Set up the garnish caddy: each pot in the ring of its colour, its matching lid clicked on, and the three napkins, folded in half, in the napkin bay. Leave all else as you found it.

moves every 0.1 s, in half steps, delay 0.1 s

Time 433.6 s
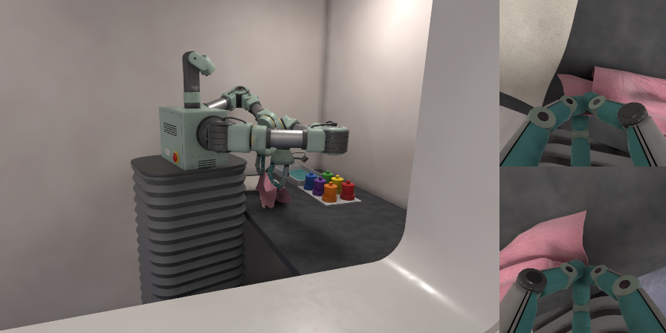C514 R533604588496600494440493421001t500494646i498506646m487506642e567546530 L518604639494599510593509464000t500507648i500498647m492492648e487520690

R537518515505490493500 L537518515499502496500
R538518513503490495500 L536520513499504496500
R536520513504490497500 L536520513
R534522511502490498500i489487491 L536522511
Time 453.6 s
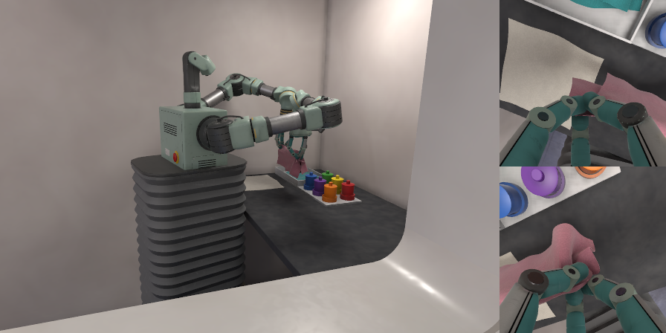C514 R556579617505600498442501418005t500498644i488508642m485498640e565526548 L541576666494599515592512463000t500507648i500498647m492492648e482505687

R515490560503486495500 L509488559500506502500
R515490560503486495500 L509488559500506502500
R513492561505486495500 L507490560502506502500
R511492563505486495500 L507492560503506504500
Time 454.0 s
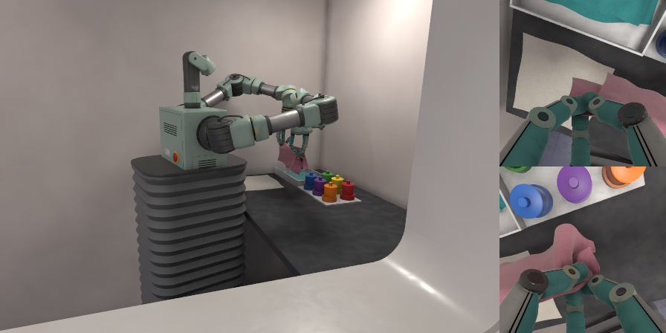C514 R559578627507600501450504414005t500498644i488508642m485498640e564525556 L543575676492598516591513461000t500507648i500498647m492492648e481505688

R509494561505486495500 L505494560505508503500
R507496562505486495500 L505496562505510503500
R505498562505486495500 L503500562504512501500
R501502563505488495500 L503500564504512501500
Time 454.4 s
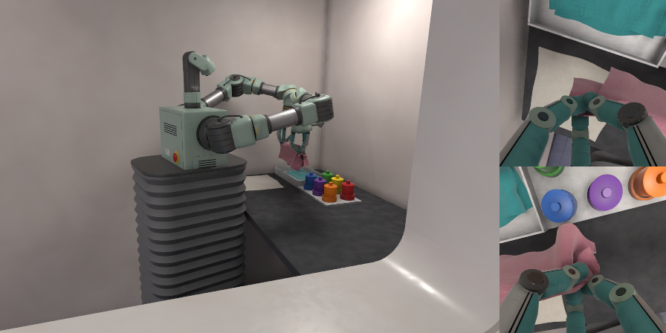C514 R561578638509600504457508410005t500498644i488508642m485498640e562524564 L545574687491598518589516457000t500507648i500498647m492492648e481505689

R499502563505488493500 L501502563506512501500
R499502563505488493500 L501502563507512503500
R501502561505488493500 L501502563507512503500
R501502561505488493500 L503502562507512503500
